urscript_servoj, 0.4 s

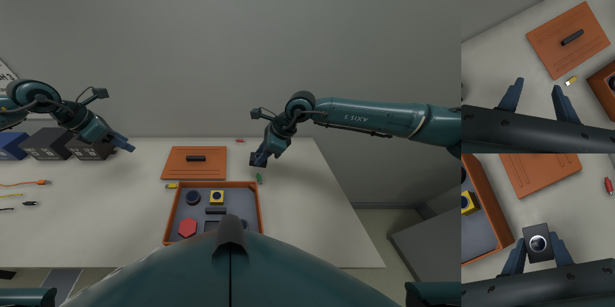R joints 90 42 -96 105 -86 64 -18, 463 -96 114, 7 35 -94, 98 -20 0, 39. L joints 86 77 -83 106 -83 68 -16, 475 332 165, 30 -31 -90, -70 -72 1, 49. Torso joints 366. Base. Head 0 46. Camera 110 0 495, 70 0 -72, 0 -100 0
servoj([1.5712, 0.7403, -1.6751, 1.8303, -1.4923, 1.1234, -0.3079]) # right
rq_move(164) # right
servoj([1.5001, 1.3388, -1.4541, 1.8531, -1.4452, 1.1924, -0.2753]) # left
rq_move(141) # left
set_torso([0.366])
set_base([0.000, 0.000, 0.0000])
set_head([-0.0013, 0.8006])

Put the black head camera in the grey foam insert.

servoj([1.6334, 0.6519, -1.6397, 2.1082, -1.5368, 1.1608, -0.0127]) # right
rq_move(191) # right
set_head([0.0005, 0.7981])
